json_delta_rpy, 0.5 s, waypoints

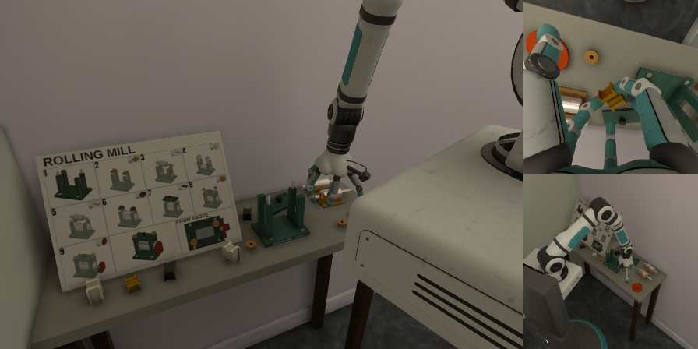R 507 -224 901, 8 2 -100, 83 55 8, 123, tips 0 -102 141, 20 -6 147, 25 35 147, -37 51 146, -17 -5 147. Base. Camera 45 405 1364, 68 -57 -46, -64 -77 0

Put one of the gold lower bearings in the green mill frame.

{"arm": {"position": {"x": 10.1, "y": 15.2, "z": 50.7}, "rotation": {"roll": -1.6, "pitch": -8.3, "yaw": -18.5}, "thumb": {"thumb_x": 0.0, "thumb_y": -0.2, "thumb_z": -0.1}, "index": {"index_x": -11.0, "index_y": 1.4, "index_z": -4.8}, "middle": {"middle_x": 0.4, "middle_y": 0.4, "middle_z": 0.0}, "ring": {"ring_x": -0.5, "ring_y": 0.4, "ring_z": 0.7}, "little": {"little_x": 11.4, "little_y": 0.9, "little_z": -5.9}}, "base": {"forward": -0.1, "left": -0.1, "turn_left": 0.0}}
